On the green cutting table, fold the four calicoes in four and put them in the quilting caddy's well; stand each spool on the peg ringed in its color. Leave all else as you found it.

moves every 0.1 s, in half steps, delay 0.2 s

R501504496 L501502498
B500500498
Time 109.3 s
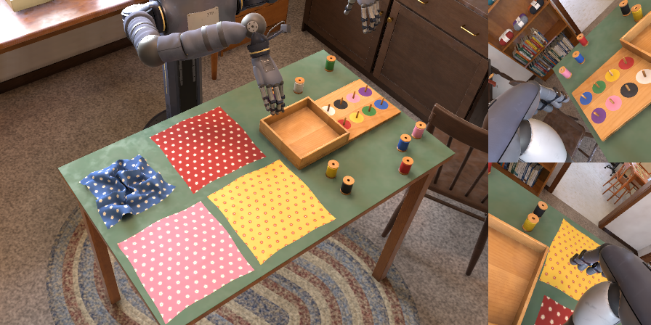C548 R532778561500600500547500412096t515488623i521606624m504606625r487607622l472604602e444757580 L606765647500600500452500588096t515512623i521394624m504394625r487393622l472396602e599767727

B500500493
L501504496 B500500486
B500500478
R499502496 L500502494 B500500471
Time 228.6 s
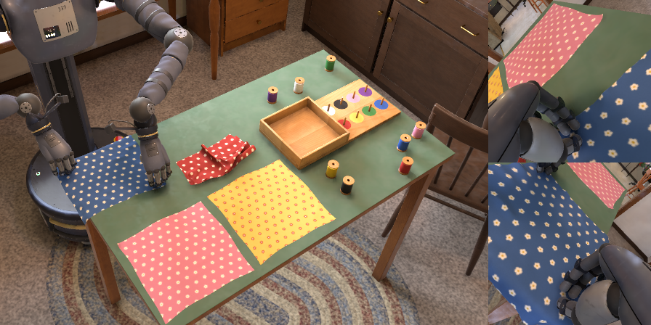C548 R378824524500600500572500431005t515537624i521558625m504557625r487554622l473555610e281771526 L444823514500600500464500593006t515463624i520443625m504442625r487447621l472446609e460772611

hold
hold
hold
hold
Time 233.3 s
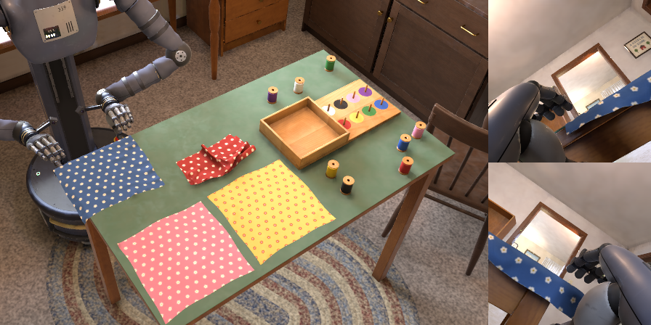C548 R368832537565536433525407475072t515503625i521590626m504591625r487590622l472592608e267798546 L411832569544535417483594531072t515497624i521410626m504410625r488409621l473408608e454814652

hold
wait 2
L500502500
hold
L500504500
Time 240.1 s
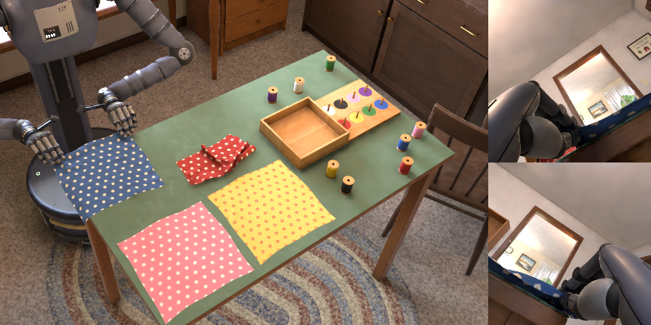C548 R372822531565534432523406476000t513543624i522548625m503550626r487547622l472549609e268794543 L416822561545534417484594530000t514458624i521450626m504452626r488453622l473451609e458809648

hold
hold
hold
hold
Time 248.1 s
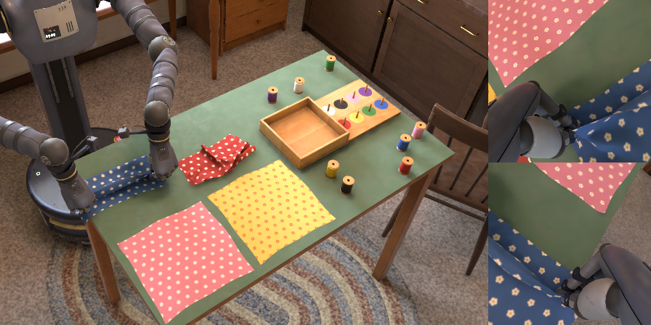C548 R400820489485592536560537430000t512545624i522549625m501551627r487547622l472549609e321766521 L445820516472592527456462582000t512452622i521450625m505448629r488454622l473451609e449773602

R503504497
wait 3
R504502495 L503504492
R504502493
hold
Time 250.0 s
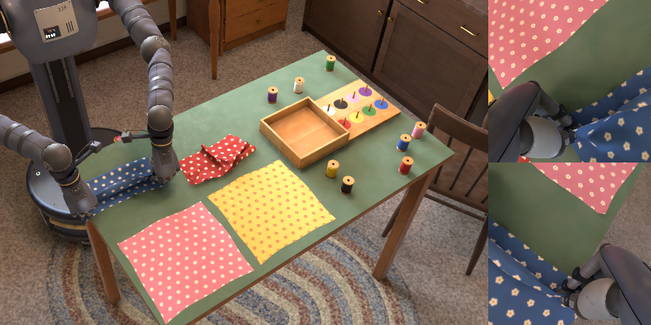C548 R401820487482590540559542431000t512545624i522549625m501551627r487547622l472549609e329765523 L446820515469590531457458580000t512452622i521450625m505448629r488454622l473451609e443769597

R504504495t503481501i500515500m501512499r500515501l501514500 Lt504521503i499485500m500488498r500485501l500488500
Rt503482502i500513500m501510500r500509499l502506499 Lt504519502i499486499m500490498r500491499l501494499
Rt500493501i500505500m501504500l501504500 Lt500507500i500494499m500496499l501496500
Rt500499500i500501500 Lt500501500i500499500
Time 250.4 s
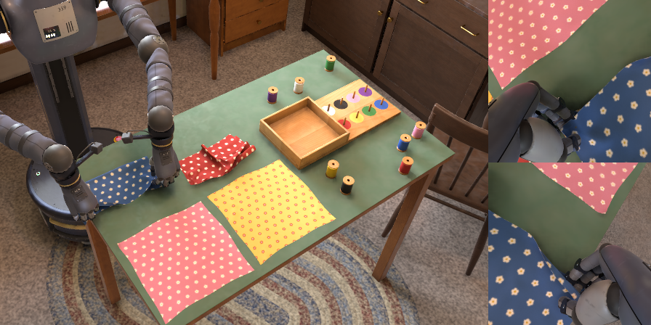C548 R401820487481589541558544432012t515534624i521561625m503562625r487564623l471564610e330765523 L446820515468589532458456579012t515466624i521440626m504438626r487436623l472436610e442768596

Ri500499500m500499500 Lt499498500
Rt500501500 Lm500501500
Rt500501500 L506504489m500501501
R504502493499500497500 L506502487498500499500
R508498490497500497500 L508498484496500499500
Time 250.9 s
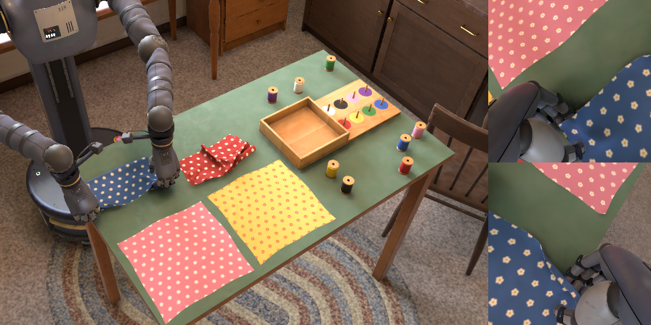C548 R402820487481589541558544432023t515527624i521566625m504566625r487566621l472567610e330765523 L446820515468589532457456579023t515472624i521434626m504434625r487434621l473433610e442768596

R512496485493500496500 L510496482493500496500
R515496482490500492500 L513496479490500492500
R515496480488500492500 L516496478486500491500
R515494480486500491500 L514494477486500491500
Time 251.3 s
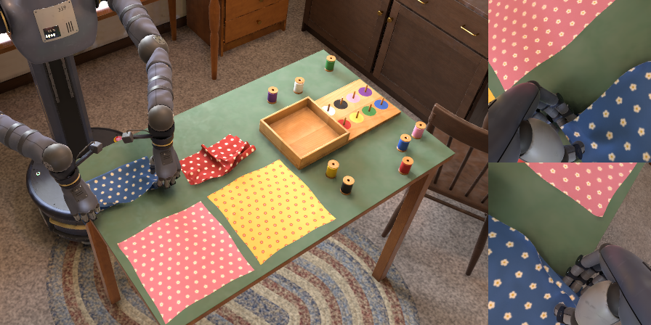C548 R402819485483591539559541431022t515528624i521566625m504565625r487566621l472567610e329765523 L447819513470591530457459580022t515472624i521434626m504435626r487434621l473432610e442768596

R513490479485500488500 L514492477487500489500
R513486481485500488500 L513488479485500488500
R512482483487500489500 L511484480486500491500
R512480485488500492500t500496500i500504500m500505500r500505500l500505500e463482491 L510480482488500492500t500504500i500496500m500496500r500496500l500495500e534494524
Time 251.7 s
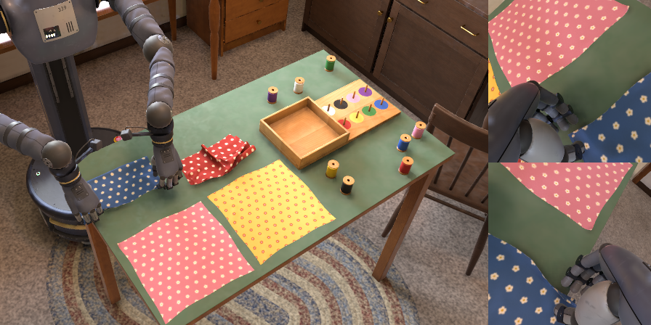C548 R405817482490595529562529427022t515528624i521566625m504565625r487566621l472567610e326765522 L450817510477595521454471584022t515472624i521434626m504435626r487434621l473432610e445770598

R508482490488496492500t500487500i500513500m500513500r500511500l500512500 L510480489492504493500t500513500i500488500m500487500r500489500l500488500
R504484495490490492500t500487500i500513500m500513500r500511500l500513500 L506482496494506494500t500513500i500487500m500487500r500489500l500487500
R498482495490488492500r500509500 L506478502495508496500r500490500
R492476493490488492500 L508470507495508496500t500504500r500495500
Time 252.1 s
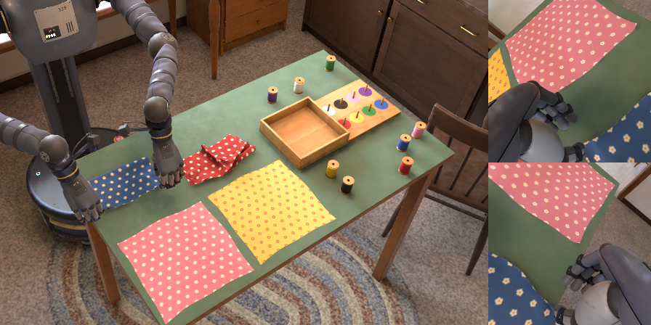C548 R407813479496598520564518426032t515524624i521571625m504571625r487571622l472573610e323763521 L452813507483598512453481586031t515476624i521430626m504430626r487430621l473427610e449769601

R486472493490488492500 L514466515496508494500
R480472495489488494500 L514468522496508494500
R477474494489488494500 L514472526497508497500
R475478493490488492500 L516476529497508497500
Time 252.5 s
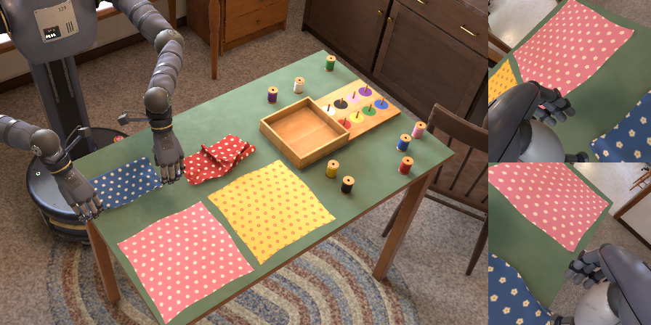C548 R406808478500599513571509430049t515515624i521579625m504579625r487580622l472581610e316762520 L453807509487599509457486589049t515485624i521421626m504421626r487420621l473419610e454768605

R471482492492488493500 L517478531496508494500
R468484493492488493500 L516482533496508494500
R468484493490488492500 L518482534495508496500
R468486493490486492500 L518482534497508497500
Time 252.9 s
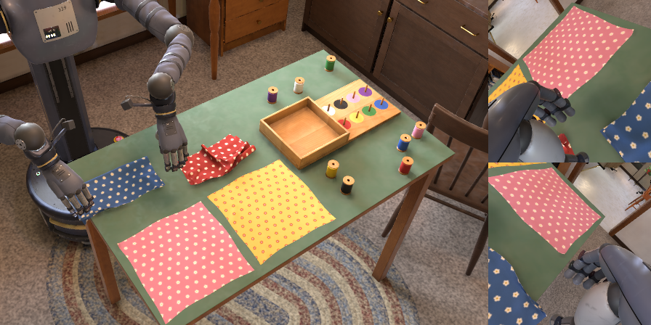C548 R399802477505600504578499437050t515515624i521579625m504579625r487580622l472581610e306762520 L456800517493600506463491592050t515486624i521421626m504421626r487420621l473419610e462768612

R468488493489486494500 L516484533497508497500
R469490492489488494500 L515488530498508495500
R475494493490488492500 L513492524496508494500
R484498497492490493500 L509494516495506496500
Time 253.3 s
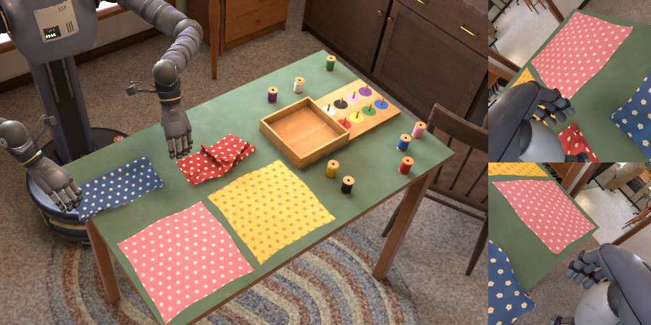C548 R393798477509600498583491444050t515515624i521579625m504579625r487580622l472581610e296762520 L459796524496600504467495594050t515486624i521421626m504421626r487420621l473419610e468769620

R492502497495494496500
R499502496 L503502499500502500500
hold
hold
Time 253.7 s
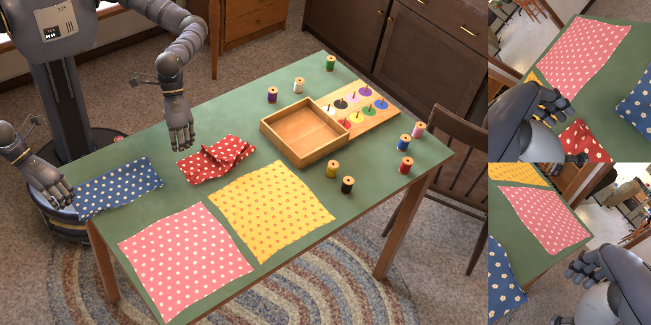C548 R389796476515599492586483452050t515515624i521579625m504579625r487580622l472581610e290763522 L461794529500600500472500596050t515486624i521421626m504421626r487420621l473419610e471769626

B501500500
B508500500
B521500502
B536500504
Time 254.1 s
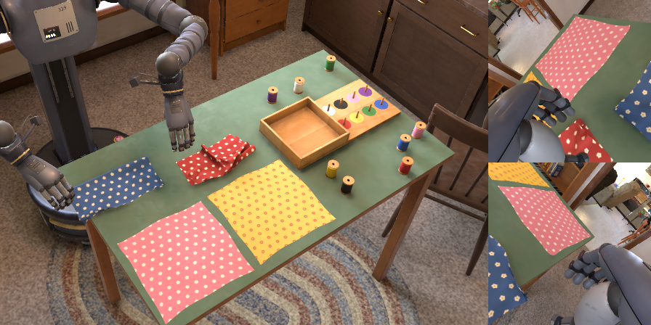C548 R388796476515599491586483452050t515515624i521579625m504579625r487580622l472581610e290763522 L461794529500600500472500596050t515486624i521421626m504421626r487420621l473419610e471769625

B548500506
B556500507
B560501509
B560501508
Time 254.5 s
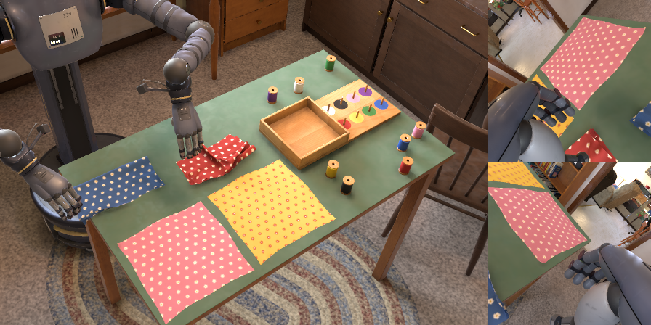C548 R397796465515598491586483453050t515515624i521579625m504579625r487580622l472581610e298763510 L469794519500600500471500596050t515486624i521421626m504421626r487420621l473419610e479769615

B552500505
B541500503
B527500503
B512500501
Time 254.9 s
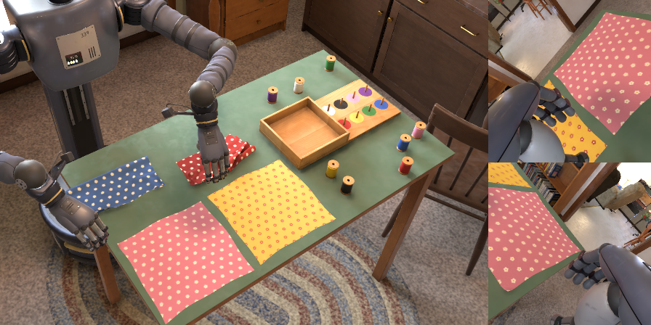C548 R415798446514599493588484455050t515515624i521579625m504579625r487580622l472581610e313762490 L486795501499600501469499595050t515486624i521421626m504421626r487420621l473419610e495769600

hold
hold
hold
hold
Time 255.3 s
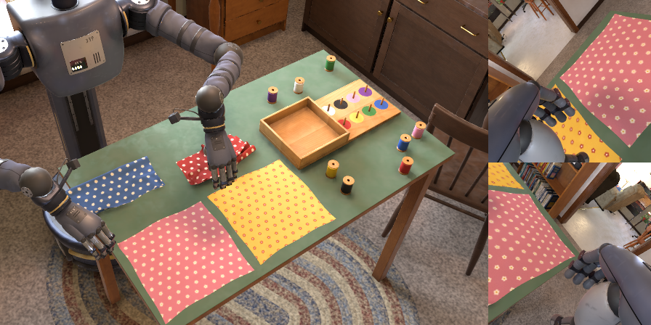C548 R421797440515599492588483455050t515515624i521579625m504579625r487580622l472581610e318762484 L492794496500600501469499595050t515486624i521421626m504421626r487420621l473419610e499769595

R494504500501494492500t500497500i500503500m500503500r500503500l500503499
R488504504501488485500t500492500i500508500m500508500r500508500l500508499
R480504508500486483500
R478506509500486481500
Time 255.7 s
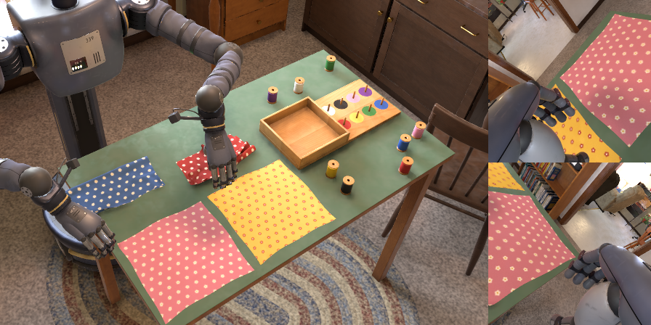C548 R421797441517598493588481457051t515514624i521580625m504580625r487581622l472582609e317763484 L492794496500600501469499595050t515486624i521421626m504421626r487420621l473419610e499769595

R473508510500486481500
R470512513501484484500
R467512516501484484500
R464514519502486482500
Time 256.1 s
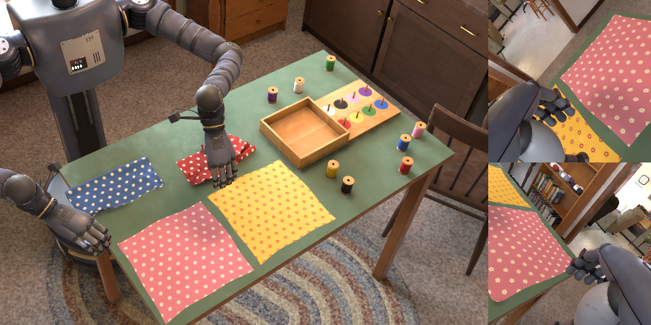C548 R416798443531595495589470466065t515507624i521587625m504587625r487588622l472589609e309766487 L491794496500600501469499595050t515486624i521421626m504421626r487420621l473419610e499769595

R461516522500486481500
R461518522500484481500
R462518523502484482500
R464520524501486484500
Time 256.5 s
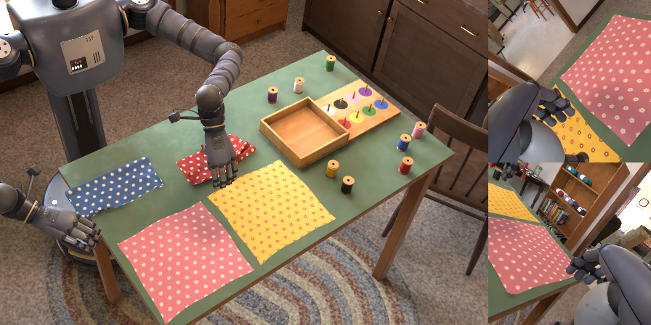C548 R410799446541591499588460474065t515507624i521587625m504587625r487588622l472589609e300769492 L492794496500600501469499595050t515486624i521421626m504421626r487420621l473419610e499769595

R464520526500486483500
R466522526500484481500
R468524527502484482500
R468524527501484484500
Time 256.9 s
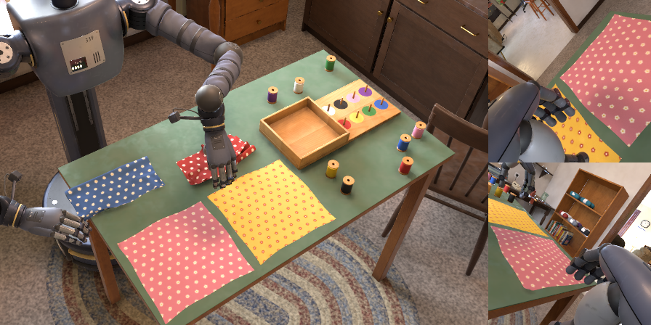C548 R403803451553585504584449483065t515507624i521587625m504587625r487588622l472589609e292774497 L492794496500600501469499595050t515486624i521421626m504421626r487420621l473419610e499769595

R469524528500484483500
R472526526500486481500e490536524
R473528529502486482500e495546526
R473528529501484484500e497546527
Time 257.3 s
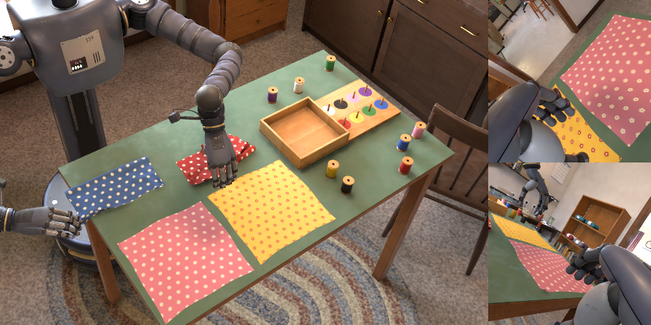C548 R395807458564576512577437494065t515507624i521587625m504587625r487588622l472589609e288778502 L492794496500600501469499595050t515486624i521421626m504421626r487420621l473419610e499769595

R474528527500484483500e502544526
R477530530500484483500e505548527
R479530531502486482500e510550527
R481532531502486482500e514550526
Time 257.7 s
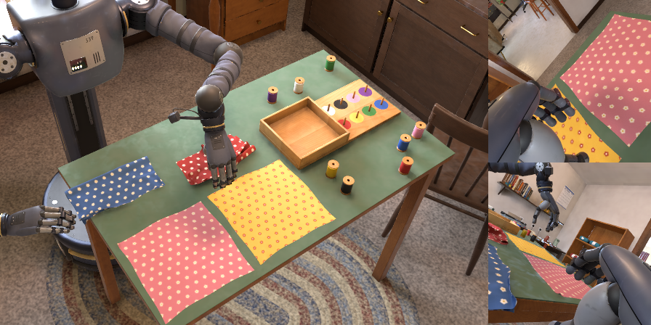C548 R390812464572567519568427501065t515507624i521587625m504587625r487588622l472589609e287789508 L491794496500600501469499595050t515486624i521421626m504421626r487420621l473419610e499769595

R483532530501484484500e521550526
R487534532501484484500e525550526
R491534533500484483500e530548525
R493534532500484483500e534546524
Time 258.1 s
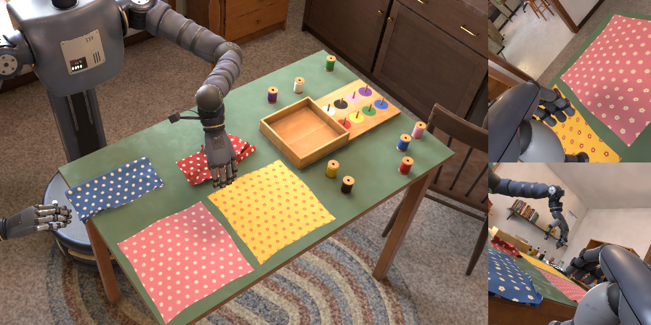C548 R385818471577557528557418507065t515507624i521587625m504587625r487588622l472589609e290800515 L491794496500600501469499595050t515486624i521421626m504421626r487420621l473419610e499769595

R496534530501484484500e540544520
R500534530501486484500e543542517
R506530525500486483500e547538512
R509526522500484483500
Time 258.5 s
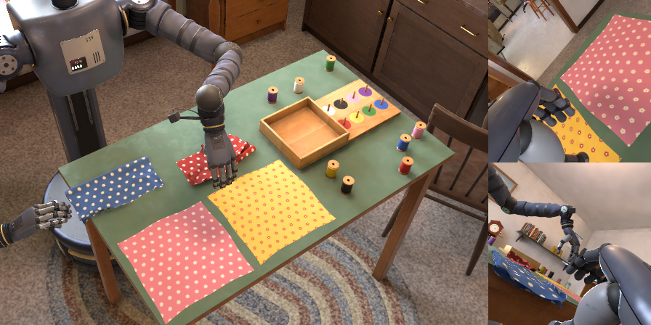C548 R384824478581546537545412513065t515507624i521587625m504587625r487588622l472589609e297810520 L491794496500600500469499595050t515486624i521421626m504421626r487420621l473419610e499769595

R511522517501486485500
R511518512501490490500
R509512510
R508510509
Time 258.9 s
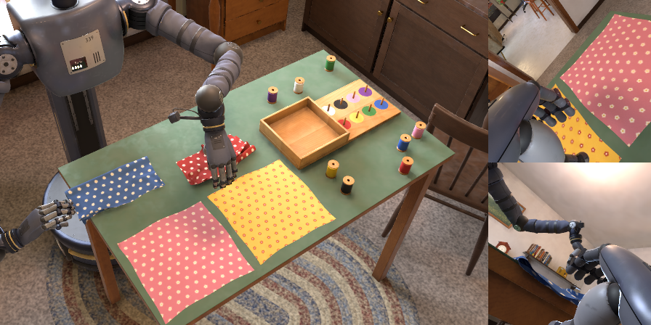C548 R385829483581536545532407517065t515507624i521587625m504587625r487588622l472589609e307817521 L492794496500600501469499595050t515486624i521421626m504421626r487420621l473419610e499769595

R504506506500500500500
hold
hold
hold
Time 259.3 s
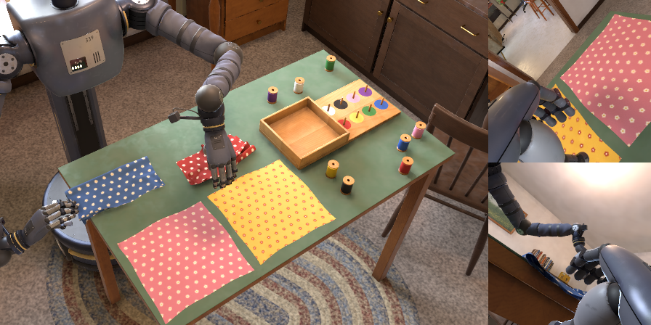C548 R387831485581534547530406517065t515507624i521587625m504587625r487588622l472589609e309818521 L491794496500600500469499595050t515486624i521421626m504421626r487420621l473419610e499769595

hold
hold
R499502502
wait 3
R513502506
R526500511
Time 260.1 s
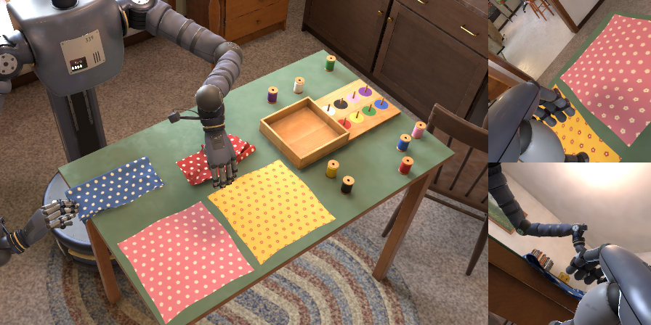C548 R387831485581534547530406517065t515507624i521587625m504587625r487588622l472589609e309818522 L491794496500600501469499595050t515486624i521421626m504421626r487420621l473419610e499769595

R530502517
R530502519
R525502519
R522498516
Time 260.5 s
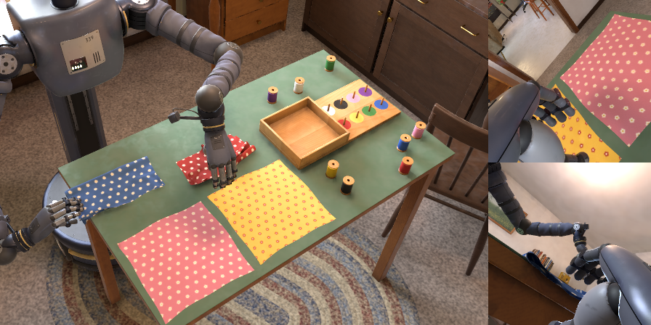C548 R391831487581534547530406517065t515507624i521587625m504587625r487588622l472589609e310819523 L492794496500600501469499595050t515486624i521421626m504421626r487420621l473419610e499769595

R510496508
R502494501t500502500i500499500r500498500l500498501
R497494497t500506500i500497500m500499500
R496494499t500504500i500496500m500497500r500497500l500496500
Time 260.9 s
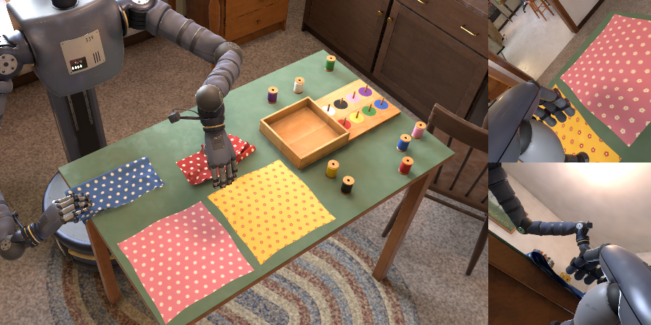C548 R395830491581534547530406517065t515507624i521587625m504587625r487588622l472589609e311820524 L492794496500600501469499595050t515486624i521421626m504421626r487420621l473419610e499769595

R496494499t500506500m500498500r500496500
R498494499t501514499i500492500m500495500r500495500l500496500
R498494499t499500500i500499500m500499500
R498494499t500507499i500494500m500496500r500495500l500496500
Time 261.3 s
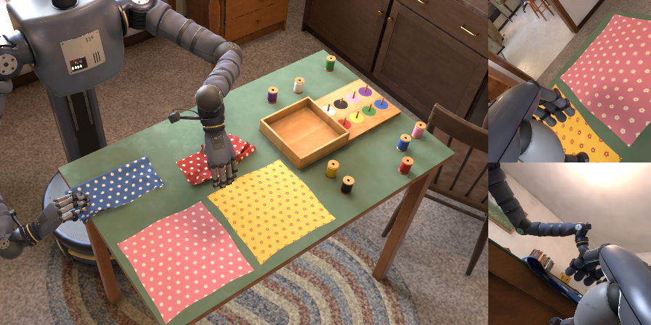C548 R395829490581534547530406517058t515511624i521584625m504585625r487585622l472585609e310820524 L491794496500600501469499595050t515486624i521421626m504421626r487420621l473419610e499769595

R498492499t501515497i500490499m500493499
R498492499t501519497i500488499r500495500l500495500
R498494499t500496501i500499500m500498500l500498500
R500494500t500495502i500501501m500500501r500494500l500494500
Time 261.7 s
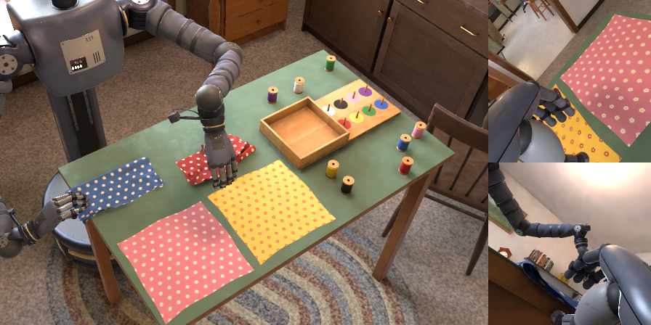C548 R394826490581534547530406517040t515523623i521576625m504580625r487579622l472581609e309820524 L491794496500600501469499595050t515486624i521421626m504421626r487420621l473419610e499769595

R500492500t500500501i500498500m500498500r500493500l500493500
R499492497t501512498i500493499m500496500
R499494497t500499500i500498500m500497500r500499500l500498500
R498494499t499498501i500499501m500496501r500498500l500498500e492494493
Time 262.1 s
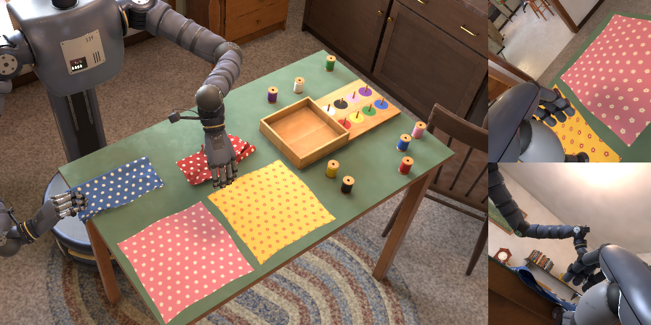C548 R394825490581534547530406517035t515524624i521572625m504577625r487572622l472574609e308819524 L492794496500600501469499595050t515486624i521421626m504421626r487420621l473419610e499769595

R498492499m500496500
R498494499t500501500i500496500m500495500r500496500l500496500
R498494499t500502500m500495500
R498494499t500504500i500495500m500495500r500496500l500495500
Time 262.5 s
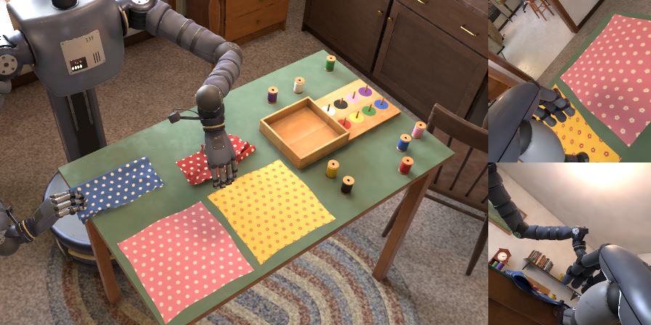C548 R394823489581534547530406517029t515526624i521569626m504572626r487569622l472571609e307818524 L492794496500600501469499595050t515486624i521421626m504421626r487420621l473419610e499769595

R498492499i500497500m500495500
R498494499t500504499m500499499r500495500l500495500
R503498503t501514496i499492498m500496499r500494500l501495500
R509502505t500504500i500495500m500495500l501495500
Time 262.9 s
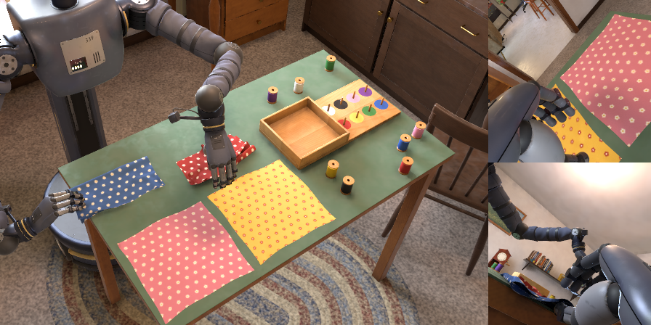C548 R393821489581534547530406517020t515529624i521563626m504565625r487564622l472566609e306818523 L492794496500600501469499595050t515486624i521421626m504421626r487420621l473419610e499769595

R510504508i500496500m500496501r500497500
R510506508t499498502i500497501m500496501r500495500l500495500
R505510504t500502501i500496500m500495500r500495500l500495500
R500510500t500504500i500495500m500494500r500495500l500494500
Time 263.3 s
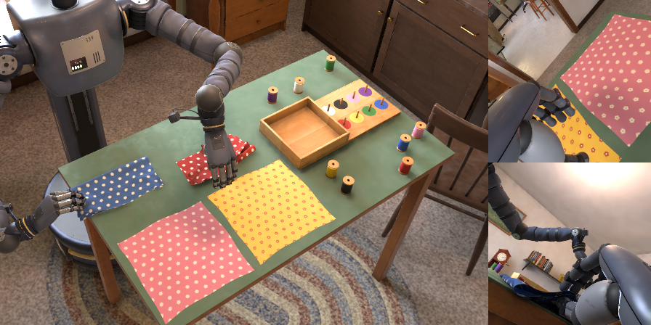C548 R394820490581534547530406517008t515537623i521558625m504561625r487559622l473560609e307818524 L491794496500600501469499595050t515486624i521421626m504421626r487420621l473419610e499769595

Rt500505500i500494500m500494500r500494500l500494500
Rt500505500i500495500m500495500r500494500l500494500
Rt500505500i500494499m500494500r500494500
Rt500508499i500494498m500494499
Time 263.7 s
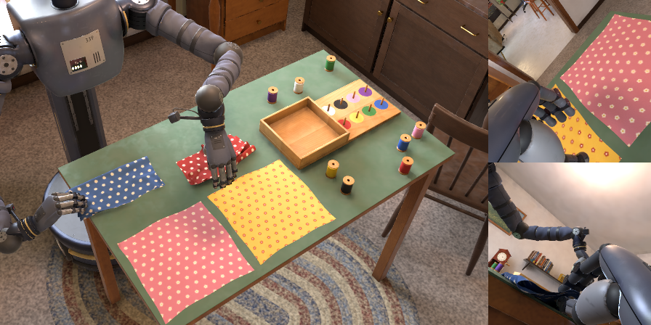C548 R395822491581534547530406517000t515538625i521553626m504554626r487552622l472553610e307819524 L491794496500600501469499595050t515486624i521421626m504421626r487420621l473419610e499769595

Rt500509497m500497498
Rt502522492i498488495m500494496
Rt504532485i497482492m501491495
Rt505536483i498480491m501490495
